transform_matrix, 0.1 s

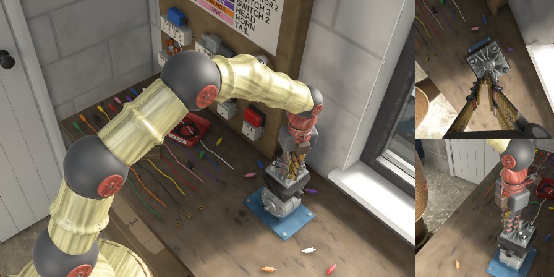R 569 -378 255, 0 0 -100, 52 -85 0, 12. Base. Camera -320 -410 1306, 65 21 -73, 32 -95 2
matrix: 0.851 0.525 0.003 0.569 0.525 -0.851 0.001 -0.378 0.003 0.000 -1.000 0.255; gripper: 0.012
base: 0.000 0.000 0.000

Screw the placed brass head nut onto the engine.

matrix: 0.851 0.525 0.010 0.569 0.525 -0.851 0.011 -0.377 0.015 -0.004 -1.000 0.255; gripper: 0.022
